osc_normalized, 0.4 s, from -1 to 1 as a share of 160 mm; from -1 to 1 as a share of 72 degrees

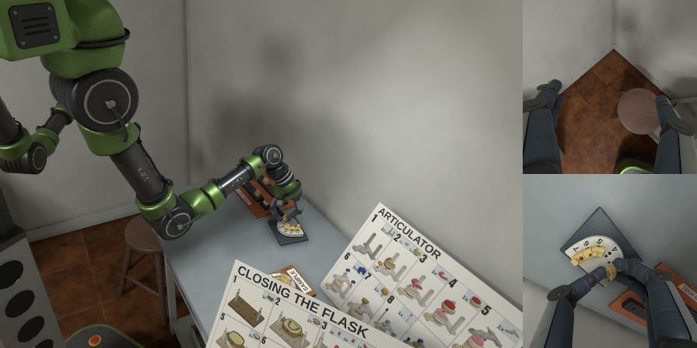R 558 -444 63, 7 -3 -100, -21 98 -5, 9, tips 0 -13 144, 12 14 146, -12 13 146. L 610 416 53, 57 20 -80, 21 -97 -9, 126, tips 0 75 145, 12 -74 147, -12 -74 147. Base. Camera -331 -768 849, 75 36 -56, 48 -87 9

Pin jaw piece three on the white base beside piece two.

[0.007, -0.001, -0.023, 0.000, 0.000, 0.000, 1.00, 0.000, 0.000, 0.000, 0.000, 0.000, 0.000, 0.000, 0.000, 0.000, 0.000, 0.000, 0.000, 0.000, 0.000, 0.000, -1.00, 0.000, 0.000, 0.000, 0.000, 0.000, 0.000, 0.000, 0.000, 0.000, 0.000, 0.000, 0.000]
